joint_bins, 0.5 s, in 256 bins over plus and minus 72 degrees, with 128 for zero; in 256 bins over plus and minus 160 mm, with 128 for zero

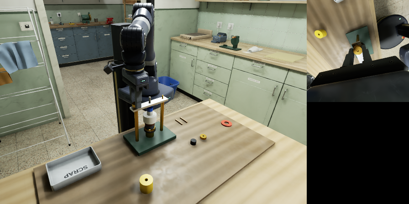R joints 50 37 55 0 87 -125, 401 -408 1028, 0 0 -100, -96 26 0, 26. Torso joints 436. Base. Camera 849 -804 1360, -59 65 -48, 73 68 1

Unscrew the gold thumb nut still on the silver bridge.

128 128 128 128 129 64 89 128 128 128 128
